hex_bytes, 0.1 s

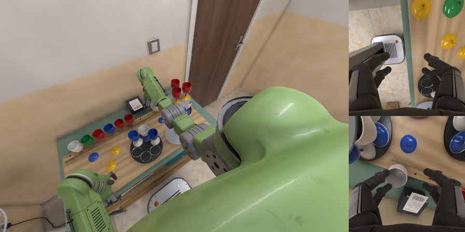R -161 658 563, 1 100 -1, -54 -1 -84, 72, tips 18 -44 147, 18 44 146, -18 44 146, -18 -44 146. L -296 665 30, 0 100 0, -47 0 88, 73, tips 18 44 147, 18 -44 146, -18 -45 147, -18 44 146. Base. Camera 1625, 0 82 57, 100 0 0

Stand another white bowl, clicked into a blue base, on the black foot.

7D87A981E7F880E8396E48008008008008008008008008008008008007FD8058018008008006C9800800800800800800800800800800800800800800800
